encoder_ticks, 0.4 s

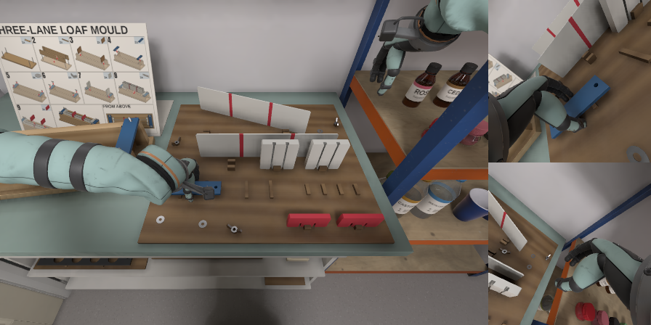R joints 95 77 -63 102 103 -98 88, 575 -274 232, 0 0 -100, 98 -18 0, 36, tips 12 15 104, 18 64 105, 3 64 105. L joints 86 59 -85 129 71 -94 126, 461 123 26, 0 1 -100, -100 0 0, 48, tips 13 -9 104, 18 -69 105, 3 -69 105. Torso joints 210. Base. Head 0 40. Camera 165 -1 467, 65 0 -76, 0 -100 0
3131,2922,1330,3209,3224,938,3051,36,12,15,104,18,64,105,3,64,105,3029,2723,1084,3517,2858,973,3481,48,13,-9,104,18,-69,105,3,-69,105,210,0,0,2048,2048,2504

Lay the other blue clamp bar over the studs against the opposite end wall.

3131,2922,1330,3209,3224,938,3051,36,12,15,104,18,64,105,3,64,105,3028,2723,1084,3517,2856,973,3482,37,13,-15,104,18,-64,105,3,-64,105,210,0,0,2048,2047,2503
